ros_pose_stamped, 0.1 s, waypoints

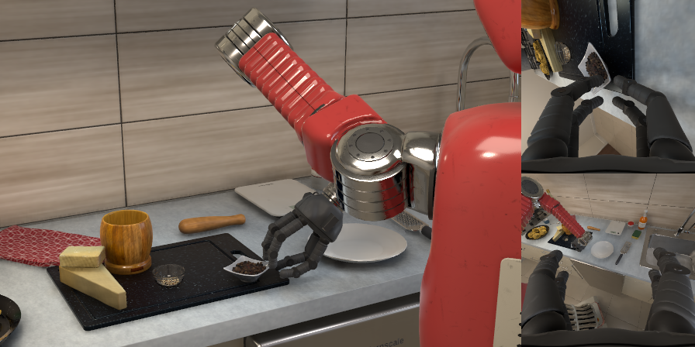R 431 -90 479, 33 82 -47, 92 -40 -5, 126, tips 18 -74 147, 18 74 147, -18 74 147, -18 -74 147. L 338 460 43, -39 59 -71, 39 -59 -71, 14, tips 18 15 147, 18 -15 147, -18 -15 147, -18 15 147. Camera -962 82 635, 91 29 -30, 30 -95 0
right_pose: {position: {x: 0.4307, y: -0.0905, z: 0.4786}, orientation: {x: -0.723, y: -0.461, z: -0.418, w: 0.300}}
right_gripper: {position: 0.1261}
right_thumb: {thumb_x: 0.0184, thumb_y: -0.0738, thumb_z: 0.1467}
right_index: {index_x: 0.0184, index_y: 0.0736, index_z: 0.1467}
right_middle: {middle_x: -0.0184, middle_y: 0.0736, middle_z: 0.1467}
right_ring: {ring_x: -0.0184, ring_y: -0.0736, ring_z: 0.1467}
left_pose: {position: {x: 0.3377, y: 0.4599, z: 0.0426}, orientation: {x: -0.884, y: -0.268, z: 0.110, w: 0.368}}
left_gripper: {position: 0.0138}
left_thumb: {thumb_x: 0.0184, thumb_y: 0.0150, thumb_z: 0.1466}
left_index: {index_x: 0.0184, index_y: -0.0148, index_z: 0.1470}
left_middle: {middle_x: -0.0184, middle_y: -0.0148, middle_z: 0.1470}
left_ring: {ring_x: -0.0184, ring_y: 0.0147, ring_z: 0.1470}

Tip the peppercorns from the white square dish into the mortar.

right_pose: {position: {x: 0.4301, y: -0.0907, z: 0.4779}, orientation: {x: -0.723, y: -0.461, z: -0.418, w: 0.300}}
left_pose: {position: {x: 0.3351, y: 0.4646, z: 0.0368}, orientation: {x: -0.885, y: -0.267, z: 0.108, w: 0.366}}
left_gripper: {position: 0.0142}
left_thumb: {thumb_x: 0.0184, thumb_y: 0.0145, thumb_z: 0.1470}
left_index: {index_x: 0.0184, index_y: -0.0151, index_z: 0.1469}
left_middle: {middle_x: -0.0184, middle_y: -0.0151, middle_z: 0.1469}
left_ring: {ring_x: -0.0184, ring_y: 0.0151, ring_z: 0.1469}
